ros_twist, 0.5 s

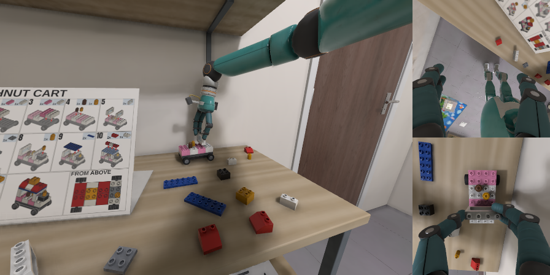R 563 -443 105, 9 18 -98, 93 -36 2, 51, tips 0 -35 145, 12 26 146, -12 40 147. L 456 220 342, 0 0 -100, 0 -100 0, 126, tips 0 75 145, 12 -74 147, -12 -74 147. Base. Head -46 15. Camera 170 -67 238, 67 -69 -27, -72 -70 0

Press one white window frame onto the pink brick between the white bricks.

right_twist: {linear: {x: -0.003, y: 0.000, z: -0.019}, angular: {x: -0.03, y: 0.01, z: -0.02}}
right_gripper: {position: 0.036}
right_thumb: {thumb_x: 0.000, thumb_y: 0.000, thumb_z: 0.000}
right_index: {index_x: 0.000, index_y: 0.000, index_z: 0.000}
right_middle: {middle_x: 0.000, middle_y: 0.000, middle_z: 0.000}
left_twist: {linear: {x: 0.000, y: 0.000, z: 0.000}, angular: {x: 0.00, y: 0.00, z: 0.00}}
left_gripper: {position: 0.126}
left_thumb: {thumb_x: 0.000, thumb_y: 0.000, thumb_z: 0.000}
left_index: {index_x: 0.000, index_y: 0.000, index_z: 0.000}
left_middle: {middle_x: 0.000, middle_y: 0.000, middle_z: 0.000}
cmd_vel: {linear: {x: 0.000, y: 0.000}, angular: {z: 0.000}}
head: {pan: 0.00, tilt: 0.00}
